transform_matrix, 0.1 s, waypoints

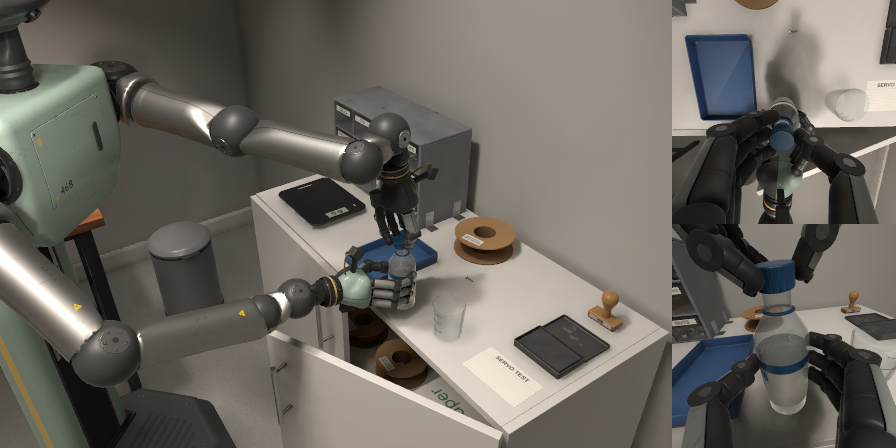R 725 117 873, 75 64 -15, 65 -76 0, 49, tips 0 -34 144, 23 33 147, 0 33 147, -23 32 146. L 732 120 969, 10 10 -99, 64 -77 -1, 23, tips 0 19 145, 23 -14 145, 0 -21 147, -23 -15 146. Camera 864 -848 1621, -23 81 -53, 97 24 -5
right matrix: 0.120 0.646 0.754 0.725 0.097 -0.763 0.639 0.117 0.988 -0.004 -0.155 0.873; gripper: 0.049; thumb: 0.000 -0.034 0.144; index: 0.023 0.033 0.147; middle: 0.000 0.033 0.147; ring: -0.023 0.032 0.146
left matrix: 0.763 0.639 0.102 0.732 0.631 -0.769 0.099 0.120 0.142 -0.011 -0.990 0.969; gripper: 0.023; thumb: 0.000 0.019 0.145; index: 0.023 -0.014 0.145; middle: 0.000 -0.021 0.147; ring: -0.023 -0.015 0.146

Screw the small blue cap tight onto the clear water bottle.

right matrix: 0.122 0.646 0.754 0.725 0.096 -0.763 0.639 0.117 0.988 -0.005 -0.155 0.873; gripper: 0.034; thumb: 0.000 -0.006 0.136; index: 0.023 0.016 0.143; middle: 0.000 0.016 0.143; ring: -0.023 0.016 0.143
left matrix: 0.763 0.638 0.098 0.732 0.631 -0.770 0.099 0.120 0.139 -0.013 -0.990 0.968; gripper: 0.008; thumb: 0.000 0.013 0.143; index: 0.023 -0.014 0.146; middle: 0.000 -0.010 0.144; ring: -0.023 -0.014 0.147
